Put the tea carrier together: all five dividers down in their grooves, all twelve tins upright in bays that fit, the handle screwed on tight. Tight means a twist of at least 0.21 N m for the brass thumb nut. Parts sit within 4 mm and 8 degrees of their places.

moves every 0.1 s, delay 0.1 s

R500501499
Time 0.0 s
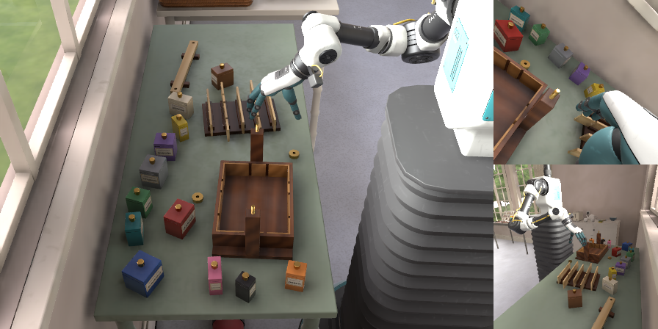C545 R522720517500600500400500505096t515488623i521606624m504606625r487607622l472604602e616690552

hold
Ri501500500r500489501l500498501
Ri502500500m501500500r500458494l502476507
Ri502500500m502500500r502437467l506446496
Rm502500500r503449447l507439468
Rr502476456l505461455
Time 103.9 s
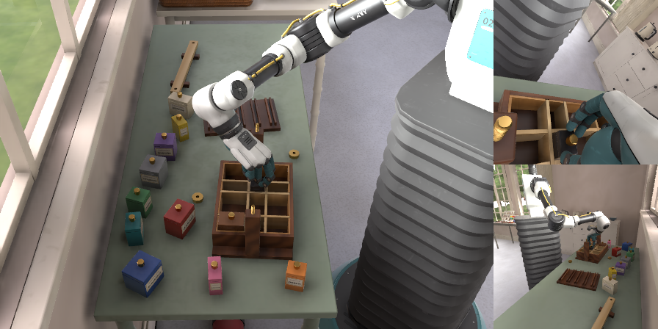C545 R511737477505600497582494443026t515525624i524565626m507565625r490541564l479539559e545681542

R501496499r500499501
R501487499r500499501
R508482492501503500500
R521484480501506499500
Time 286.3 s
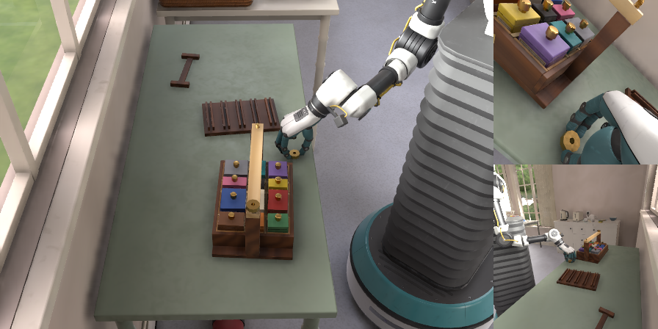C545 R537755520500600500401500483024t515526624i524565626m506564625r490540566l478539560e623708576

R500480499500498500500t501508499i500495500m500499499r500500499l501501499
R499465499500493500500t501506499i500496500r500500497l501500497
R498453498500487500500t500504499i500497499l501500497
R495447497500483500500t500503500m500498500r500500497l500500497
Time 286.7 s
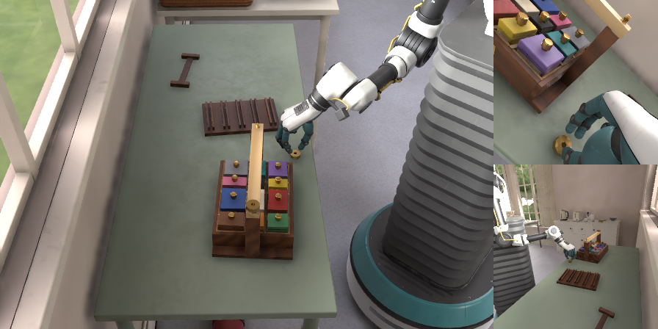C545 R537748520500600500402500480016t516530624i524561625m506562625r490540565l479539559e622708577

R493446495500480500500t499502501i500496500m500497501r500500503l500500502
R489448492500479500500i500497501m500497501l500500503
R486451489500480499500t500503501i500497501m500496501r500500503
R481455486500480499500t500504500i500495500m500495500
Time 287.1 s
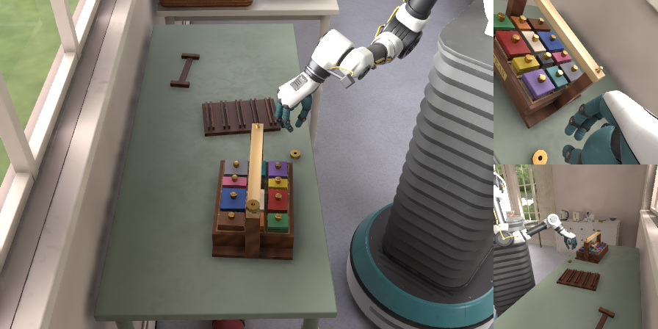C545 R534727518499600500410499456011t515533624i524558625m506560625r490540565l479539559e610704583

R477460484500479500500t500505500i500494500m500495500
R473469482500479500500t500505500i500494500m500494500
R469475480500480500500t500505500m500495500
R467483478500480500500t500505500
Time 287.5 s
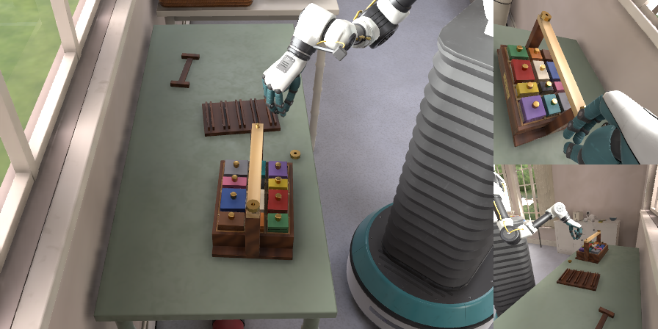C545 R525711512500600500426500433000t515538625i524552626m506554626r490540566l479539560e592696584

R467491477500481500500t500504499i499498499m500498499
R474504482499487500500t500506498i499497498m500497498r500500498l500500499
R484514489499493500500t500504499i499498499m500498499r500500497l500500497
R494514496t500504498m500498499r500500497
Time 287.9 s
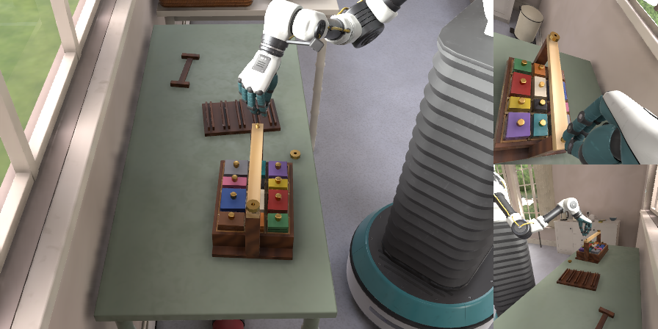C545 R513707504501600500444500417000t515541624i524550625m506550625r490540566l479539559e581690573

Rr500500497
Rr500501498l500501498
R502501500500500501500
Rr500501499
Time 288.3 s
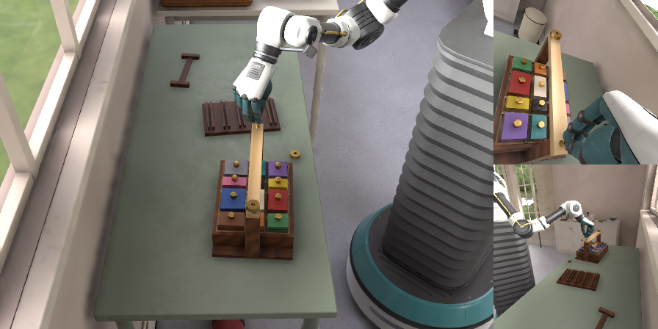C545 R511711503501600500446500416000t515541624i524550625m506550625r490540562l479539556e581690571

hold
R505497502500499500500t500502500i500500499m500501500
R511491505500496500500t500492501i502511502m500510501r500500502l501500502
R518490510500491500500t500481501i501516501m501521501r499500503l501499503
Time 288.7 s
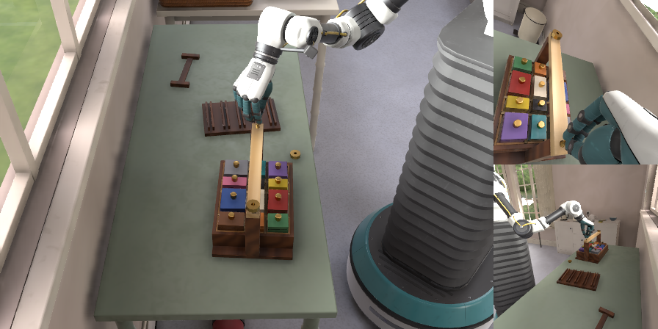C545 R511711503500600500446500416000t515541624i524550625m506551625r490541561l478540555e582690571

R525496514500486500500t500478501i500520501m500520500
R529505517500482500500t500484500i499516499m500515499r500500502l500499502
R530510518500480500500r500500502l500500502
R528514517500479500500t500498499
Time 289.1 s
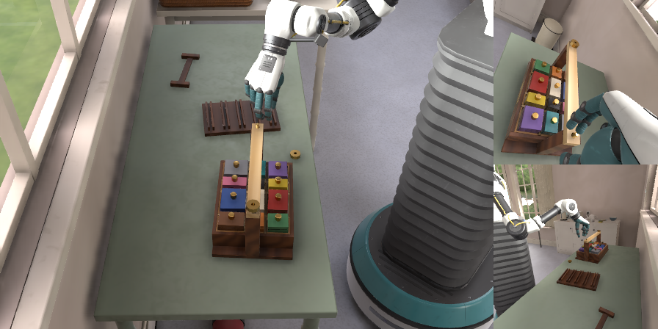C545 R520709508500600500461500408036t515521625i524571626m507572625r490541564l479539558e581688584

R527520516500479499500r500499501
R526526514500479499500
R523532512500479500500
R520538510500479500500
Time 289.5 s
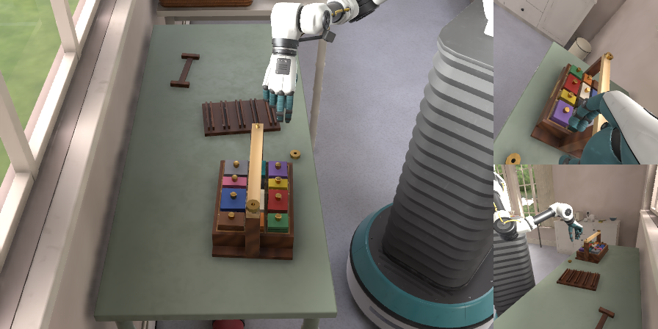C545 R529714514500600500485500401041t515519624i524575626m507575625r490540566l479539560e582684597

R516542508500479500500
R512546506500480499500
R508549504500480500500
R505547502500483500500
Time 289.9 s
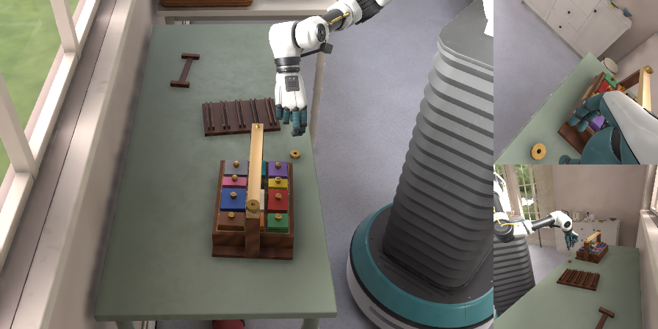C545 R536731518500600500517500401041t515519624i524575626m507575625r490540566l479539560e586688597

R503541501500488500500
R502527500
R501514500
R501504500500500501500
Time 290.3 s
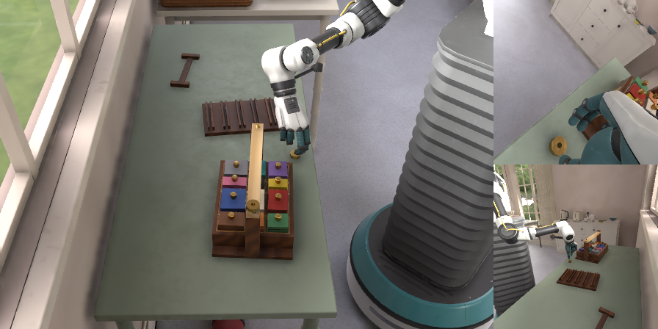C545 R538747519501600500533499406041t515519624i524575626m507575625r490540566l479539560e589693589

hold
hold
R501509500500502500500
R501518500500503500500t500505500i500494499m500496500
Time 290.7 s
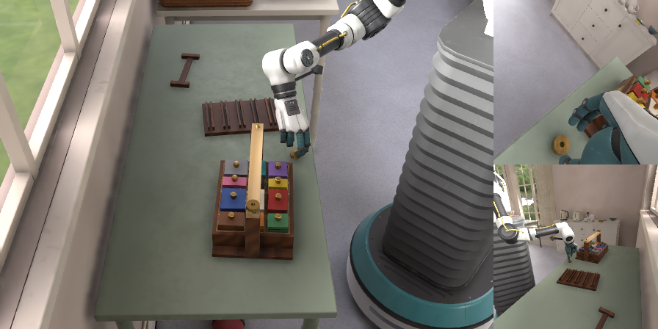C545 R538748519500600500533500406041t515519624i524575626m507575625r490540566l479539560e590693589

R501521500501503500500
R500516499i500495500m500496500
R501509499t500503500i500496500m500495500
Rt500503500i500496500
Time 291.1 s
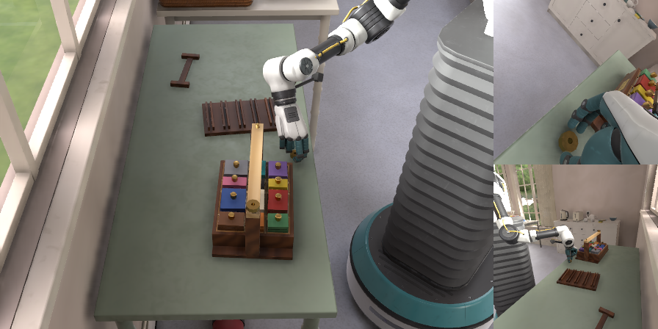C545 R538754519500600500530500405032t515524624i524570625m507571625r490540566l479539560e592695586

Rt500503500i500496500m500496500
Rt500503500i500496500m500495500
Rt500504500i500496500
Rt500499500i499500500m500495500
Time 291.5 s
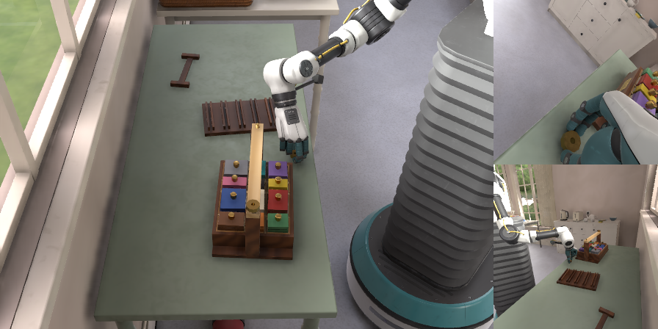C545 R538755519500600500530500405025t515526624i524565625m507566625r490540566l479539560e592695586

Rt500503499i499499499m500499499l500500499
R500495500t501508498i499497499m500498499r500500498l500500497
R500486500m500499499r500500497l501500497
R499470499500499500500t500506499i500498500r500500497
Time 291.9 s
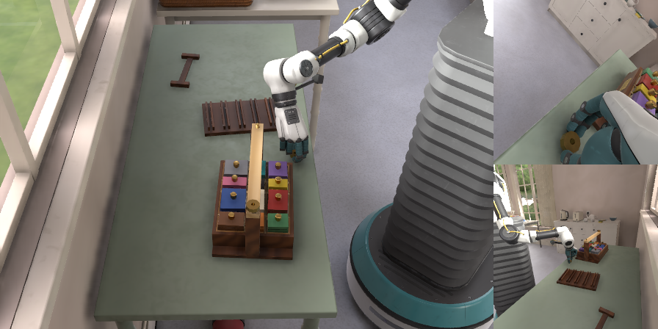C545 R538755519500600500530500405024t515526624i523564625m507565625r490540565l478539559e592695586

R499456498500498500500i500497499r500500497l501501498
R496445496499496500500r500500497l500500498
R494441495500495500500t500506499i500496499m499497499l500500498
R489442492500495500500t501507499m499496499r500501497l500500498
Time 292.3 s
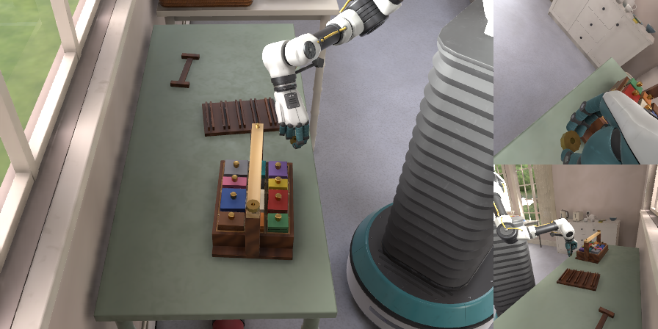C545 R537739519499600500533500405023t515527624i524564625m507565625r490540562l479540556e587691591

R484445489500495499500t501508498l500501498
R476448484500495499500i499496499r500501498l500501498
R469456480500495500500t500508498m500495498r500501498l500501498
R462465475500495500500i499495499
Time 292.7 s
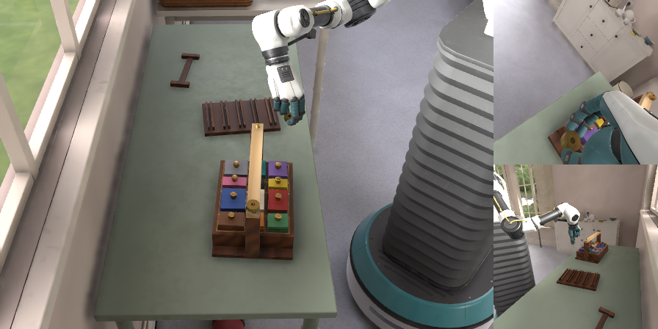C545 R531717515500600500539500408022t515528624i524564625m506565625r490541559l478540553e577683587

R458477473500496500500
R461489474500496500500r499501499l500501499
R473505482
R487514490501498501500
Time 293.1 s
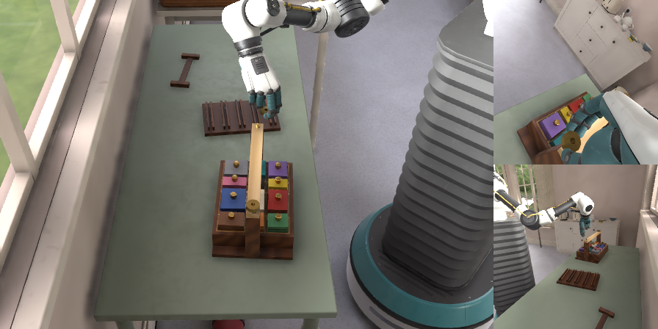C545 R515707505501600499545499410022t515528624i524564625m506564625r490541557l478541552e569676563

R496512497i499496499r500501499
R500504500500500501500
hold
hold
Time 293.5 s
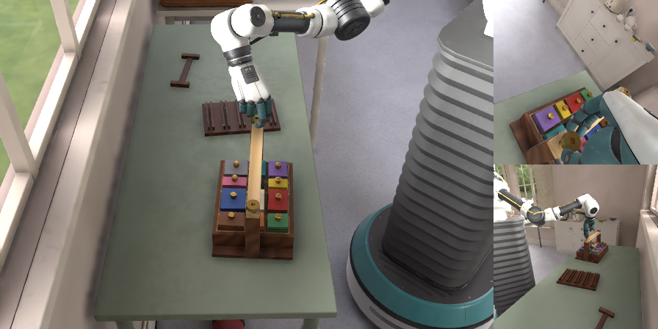C545 R511710503500600500546500411022t515528624i524564625m506564625r490543556l478542551e568673556

R502501500
R503501501t501510498i499495499m500495498
R503502501t501511498i499494499m500494498
R502502501
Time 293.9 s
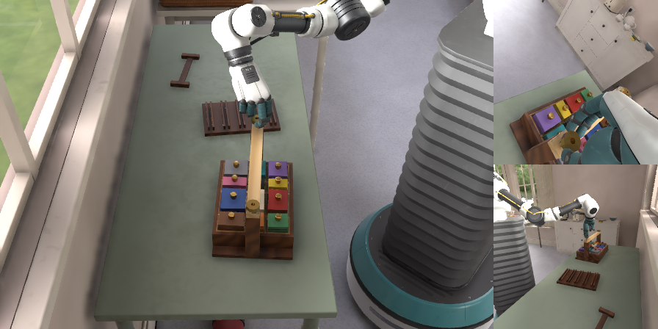C545 R511711503500600500546500411022t515528624i524564625m506564625r490543556l478542551e568674557

R501504501i499494498
R501504500500501500500
R501503499500507500500
R502502499500515500500
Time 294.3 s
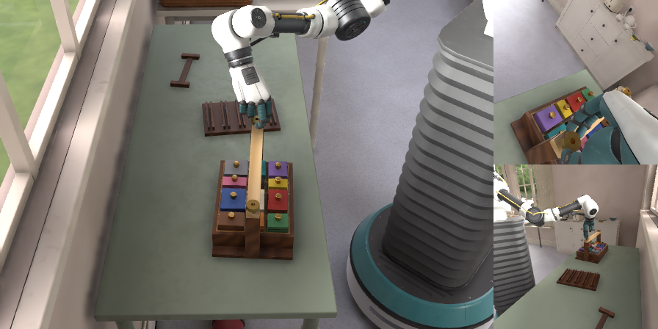C545 R511712503500600500545500411021t515528625i524563625m506564625r490543556l478542551e568674557

R501502500500528501500
R501501501500539501500
R501500501500547500500
R501500500500552500500
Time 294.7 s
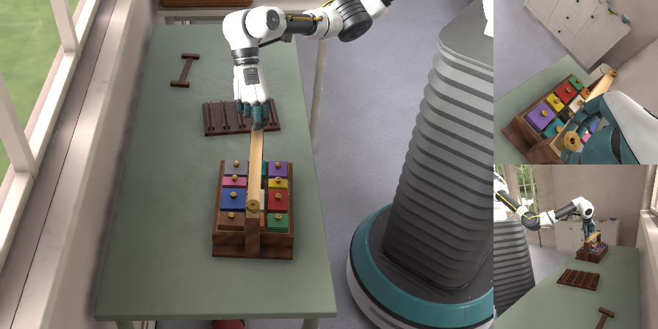C545 R511713503500600500514500401021t516528625i524563625m506564625r490543556l478542551e572681566

R501500499500555500500
R502500499500556501500
R502500499500555501500t499511497
R502501499500556500500
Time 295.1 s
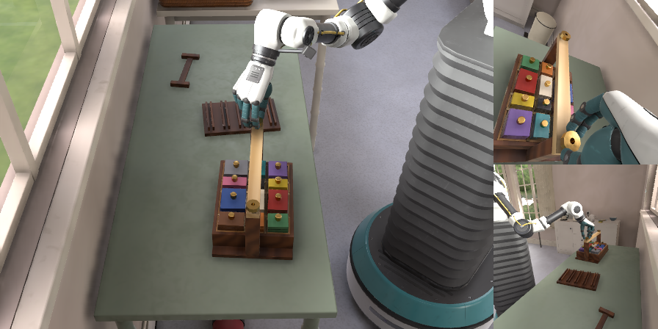C545 R511712503500600500445500416021t516528625i524563625m506564625r490543556l478542551e582690570

R501501499500556500500
R501501500500556500500
R501501500501556500500
R502501499501555500500
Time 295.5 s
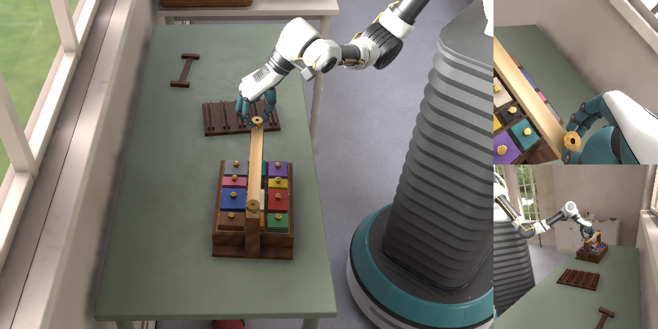C545 R511712503500600499406500467021t515528624i524563625m506564625r490543556l478542551e593696555

R502500499501555500500
R502500499501555500500
R501500500501552499500
R502500500501546499500
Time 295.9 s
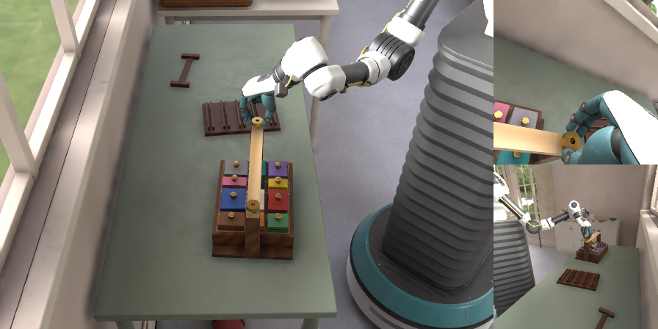C545 R511712503499600499412500548021t514528624i524563625m506564625r490543556l478542551e594691537

R502500500501536499500
R502499500501526500500
R502500500500513500500
R502500500500505500500
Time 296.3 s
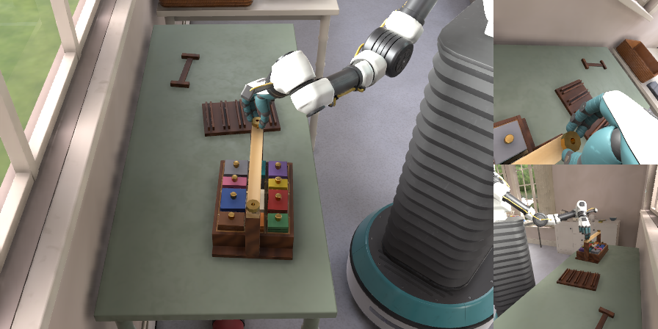C545 R511712503499600500447500585021t514528624i524563625m506564625r490543556l478542551e589681527

hold
hold
R501502500500492500500t501509498i499496499m501496499
R501503500500482500500t500503500i500499500m500499500
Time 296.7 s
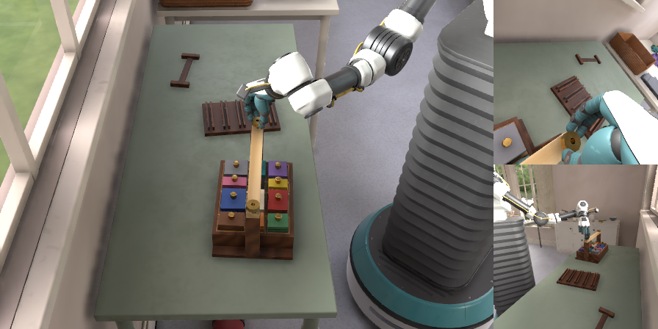C545 R511712503499600500451500587021t514528624i524563625m506564625r490543556l478542551e588680527

R502503500500469500500t500499500i500501500m500501500
R502502500500458500500t500497500i500503500m499503500
R501502500500448500500t499496500i500503500m500503500
R501501500500443500500
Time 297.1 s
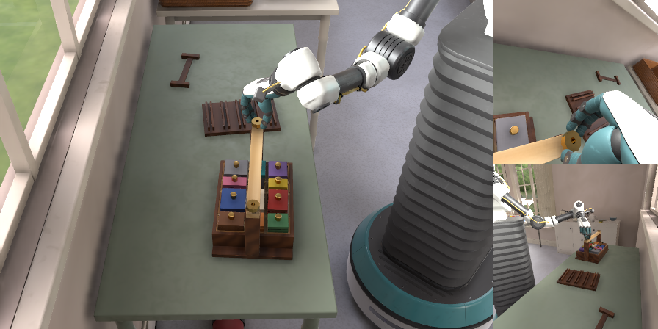C545 R511713503500600500423500564025t515526625i524565625m506566626r490543556l478542551e593688533

R501500501500440500500t500499500i500502500r500499502l500499501
R501500501500439500500r500500504l501498503
R501499500500439500500t501501500r500499503l501498506
R501500500499439500500i500501500r500499506l500500504
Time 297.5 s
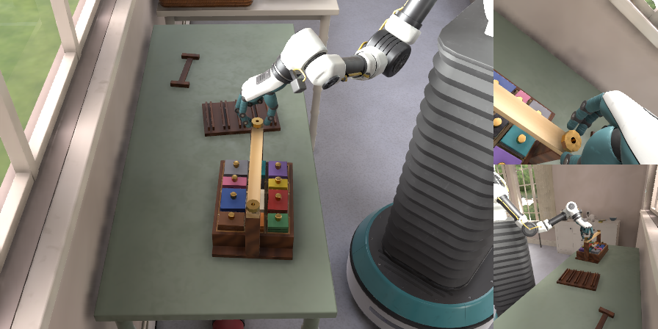C545 R511714503500600501400500491030t514524625i524568625m506568626r490542558l478541552e594696551

R502500500499439500500m500501500l500499503
R502500500499440500500r500499505l500500502
R501499500499441499500r500499503
R501499500499443499500r500500502l501500502
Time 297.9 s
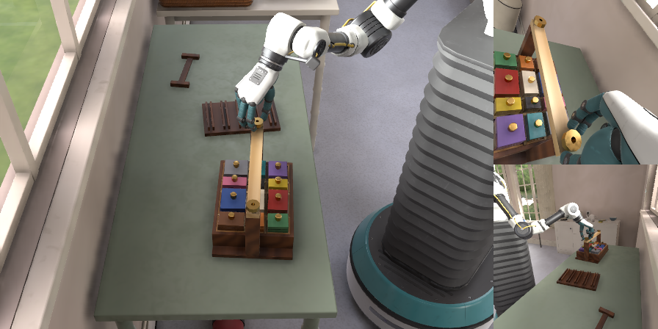C545 R511714503500600501431500428030t515524625i524569625m506569626r490541563l478540557e585692569

R501499500499445499500r500500501
R501500500499445499500
R500500500500447499500
R500500499500450499500l500500501
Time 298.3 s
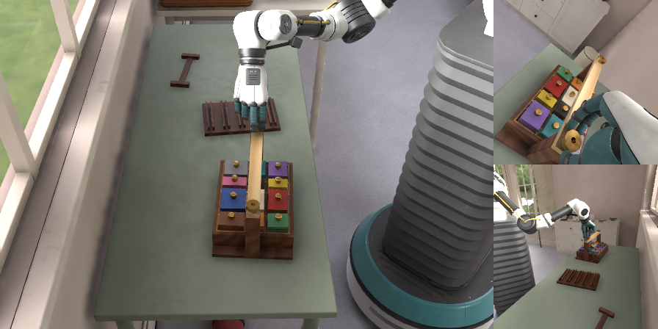C545 R511714503499600501509501400030t515524625i524569625m506569626r490540566l479539559e573682567

R502499499500457500500t500506500i500495500m500494500
R502498500500467500500
R502499501t500506500i500495500m500494500
R502499501500502500500t500501499i500500499
